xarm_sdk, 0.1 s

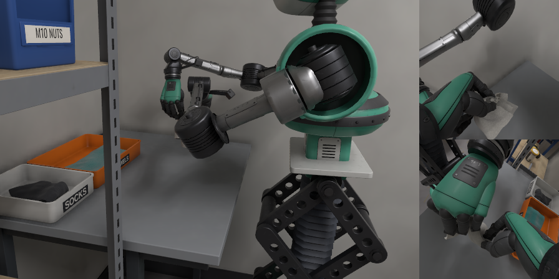R 475 -263 177, -13 -38 -91, -5 92 -38, 4, tips 17 31 125, 22 49 125, 6 51 127, -12 47 122, -28 49 109. L 386 -266 180, 14 -36 -92, -6 93 -37, 6, tips 13 -31 126, 21 -51 126, 3 -52 126, -13 -50 123, -28 -50 109. Base. Camera 106 942 470, 20 -94 -29, -97 -22 5
right.set_servo_cartesian([474.9, -262.7, 177.3, -157.6, -8.3, 180.0])
right.set_gripper_position(35)
right.move_thumb(17.1, 31.0, 124.9)
right.move_index(21.7, 48.7, 125.1)
right.move_middle(5.8, 51.2, 126.6)
right.move_ring(-12.5, 47.3, 121.9)
right.move_little(-27.9, 49.1, 109.1)
left.set_servo_cartesian([385.8, -266.4, 179.7, -158.3, 6.2, -173.9])
left.set_gripper_position(55)
left.move_thumb(13.3, -30.5, 125.6)
left.move_index(21.1, -51.1, 125.9)
left.move_middle(3.3, -52.5, 126.1)
left.move_ring(-13.3, -49.8, 122.8)
left.move_little(-27.8, -50.2, 109.3)
base.move(0.0, 0.0, 0.0)

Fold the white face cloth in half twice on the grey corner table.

right.set_servo_cartesian([475.3, -262.5, 177.2, -157.5, -8.2, 180.1])
right.set_gripper_position(0)
right.move_thumb(20.7, 72.2, 104.7)
right.move_index(17.8, 26.4, 113.3)
right.move_middle(4.9, 38.0, 119.8)
right.move_little(-27.8, 49.6, 109.0)
left.set_servo_cartesian([385.1, -265.9, 180.2, -158.3, 6.3, -173.8])
left.set_gripper_position(0)
left.move_thumb(16.5, -52.2, 118.9)
left.move_index(20.3, -41.1, 122.2)
left.move_middle(4.1, -46.5, 123.2)
left.move_ring(-12.4, -47.2, 121.6)
left.move_little(-27.7, -49.6, 109.1)
